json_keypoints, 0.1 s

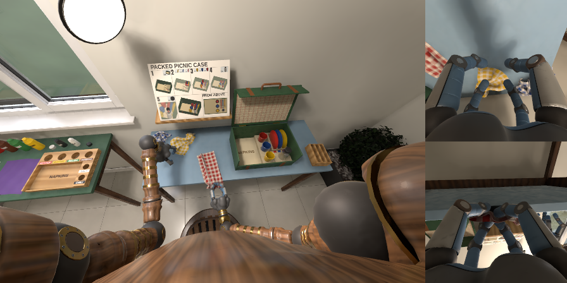R 386 -69 -6, 99 9 -13, 3 70 72, 18, tips 0 -31 180, 12 -6 170, -3 7 169, -7 -7 169. L 585 241 117, 20 -9 -97, -46 87 -18, 60, tips 0 39 179, 40 0 179, 0 -40 179, -40 0 179. Base. Camera 106 -10 1005, 53 -7 -84, -13 -99 0
{"right": {"points": [267.5, -79.5, 9.6, 385.5, -82.1, -19.3, 386.6, -55.6, 7.9], "thumb": [0.0, -30.9, 180.4], "index": [11.8, -6.3, 169.9], "middle": [-2.7, 6.6, 168.9], "ring": [-7.1, -6.6, 168.7]}, "left": {"points": [560.6, 252.3, 234.0, 566.7, 275.7, 109.9, 603.4, 206.6, 124.1], "thumb": [0.0, 39.2, 179.3], "index": [39.7, 0.2, 178.6], "middle": [-0.3, -39.9, 178.9], "ring": [-39.8, 0.1, 178.8]}, "base": [0.0, 0.0, 0.000]}

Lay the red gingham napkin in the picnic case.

{"right": {"points": [264.4, -74.4, 17.4, 383.2, -71.9, -3.0, 383.4, -56.1, 12.6], "thumb": [0.0, 7.3, 157.7], "index": [-13.0, 0.4, 152.3], "middle": [-0.4, -14.8, 152.3], "ring": [15.1, 0.2, 152.0]}, "left": {"points": [559.8, 252.8, 234.0, 566.0, 276.1, 109.9, 602.8, 206.9, 124.3], "thumb": [0.0, 38.9, 179.3], "index": [39.8, 0.2, 178.6], "middle": [-0.3, -40.0, 178.9], "ring": [-40.0, 0.1, 178.8]}, "base": [-0.2, 0.1, 0.000]}
